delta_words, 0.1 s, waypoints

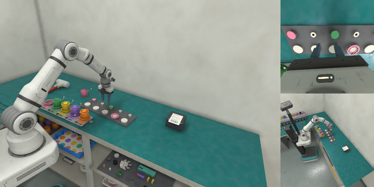R -214 723 1165, -1 100 0, 90 0 -44, 45. Base. Camera 807, 3 48 87, 100 -7 0

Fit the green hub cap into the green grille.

R right 37 down 20 away 3 tipaway 0 B501500500
